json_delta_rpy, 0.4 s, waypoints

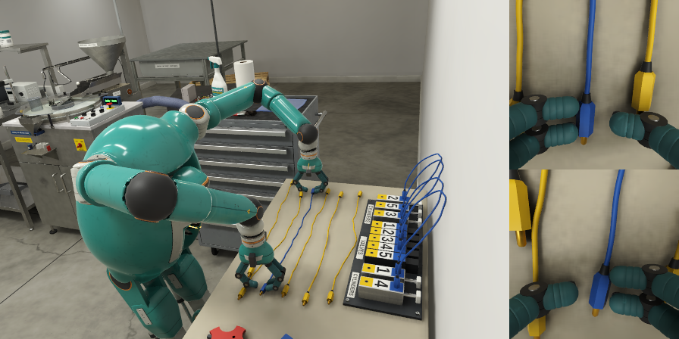R 415 -141 6, 7 -1 -100, 98 17 7, 23, tips 0 -21 129, 12 20 131, -12 19 130. L 409 391 8, 1 2 -100, -99 -17 -2, 23, tips 0 20 129, 12 -19 131, -12 -20 131. Base. Camera 762 -878 737, -37 82 -43, 92 37 -10

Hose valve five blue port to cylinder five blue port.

{"right": {"position": {"x": 6.3, "y": 0.4, "z": -12.0}, "rotation": {"roll": -4.1, "pitch": 2.8, "yaw": -0.5}, "thumb": {"thumb_x": 0.0, "thumb_y": 0.0, "thumb_z": 0.5}, "index": {"index_x": 0.0, "index_y": 0.6, "index_z": -0.1}, "middle": {"middle_x": 0.0, "middle_y": -0.1, "middle_z": 0.1}}, "left": {"position": {"x": 8.2, "y": 1.1, "z": -14.0}, "rotation": {"roll": 3.0, "pitch": 1.0, "yaw": 0.0}, "thumb": {"thumb_x": 0.0, "thumb_y": -0.1, "thumb_z": 0.0}, "index": {"index_x": 0.0, "index_y": 0.3, "index_z": 0.0}, "middle": {"middle_x": 0.0, "middle_y": 0.1, "middle_z": 0.1}}, "base": {"forward": 0.0, "left": 0.4, "turn_left": 0.0}}
